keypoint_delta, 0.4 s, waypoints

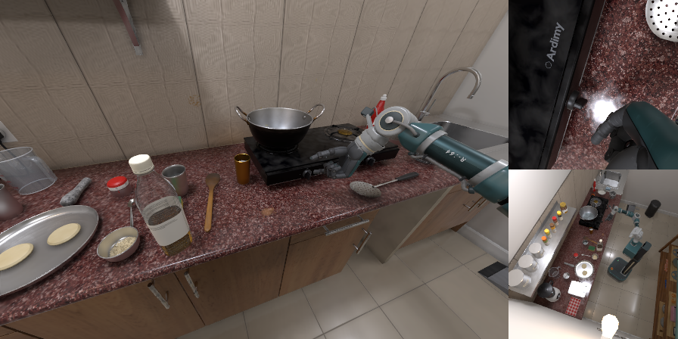R 201 307 460, -92 35 15, 38 91 19, 33, tips 15 14 125, 15 80 125, 6 44 75, -10 40 66, -21 39 59. Base. Head 2 35. Camera 1294, 0 58 82, 100 0 0

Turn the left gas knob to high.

R524578531499490504490486495t500500500i500500500m500500500r500500500l500500500 B500500500 E497500
